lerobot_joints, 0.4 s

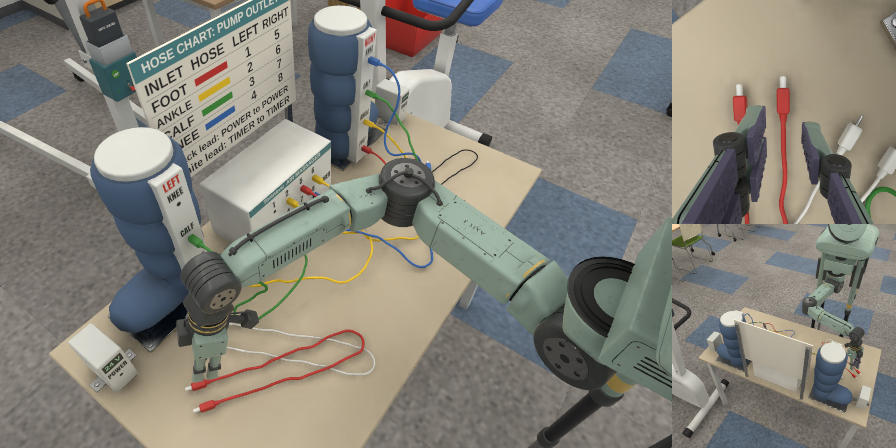R joints 17 94 -89 91 89 -78 19, 745 310 85, 13 19 -97, 82 -57 0, 27. Torso joints 618. Base. Camera 340 479 913, 37 -54 -76, -81 -58 2
{"j1.pos": 17.4, "j2.pos": 93.5, "j3.pos": -89.4, "j4.pos": 91.4, "j5.pos": 89.0, "j6.pos": -77.7, "j7.pos": 19.3, "grip.pos": 23, "t1.pos": 618.1, "forward.pos": 0.0, "left.pos": 0.0, "turn_left.pos": 0.0}

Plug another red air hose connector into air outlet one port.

{"j1.pos": 17.1, "j2.pos": 92.9, "j3.pos": -89.4, "j4.pos": 90.9, "j5.pos": 88.4, "j6.pos": -76.9, "j7.pos": 18.9, "grip.pos": 23, "t1.pos": 618.1, "forward.pos": 0.0, "left.pos": 0.0, "turn_left.pos": 0.0}
